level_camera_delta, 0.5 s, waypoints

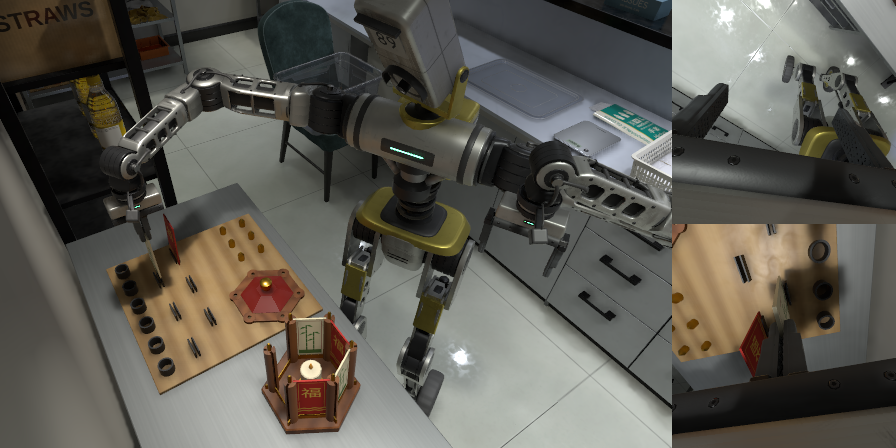R -426 820 812, 0 100 0, -83 0 -56, 2. L 349 656 612, 0 100 0, -88 0 48, 110. Base. Camera 1010, 2 69 72, 100 -3 0

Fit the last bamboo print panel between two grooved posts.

R623406384500500500498 L500500500 B500500500
